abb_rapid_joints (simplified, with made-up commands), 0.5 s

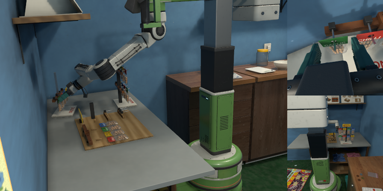R joints -19 62 98 95 -7 -66 -78, 883 -292 942, 79 -22 -57, -26 -97 1, 64. Torso joints 548. Base. Camera 899 1550 1459, -29 -91 -29, -95 31 -6
MoveAbsJ [-19.4,61.6,97.9,94.7,-7.4,-65.5,-78.3], v10, fine, tool0;
g_MoveTo 63.8;
Set_torso [548.2];
Set_base [0.0,0.0,0.0];

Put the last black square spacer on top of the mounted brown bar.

MoveAbsJ [-27.4,64.5,101.1,112.3,-16.0,-75.1,-76.3], v200, fine, tool0;
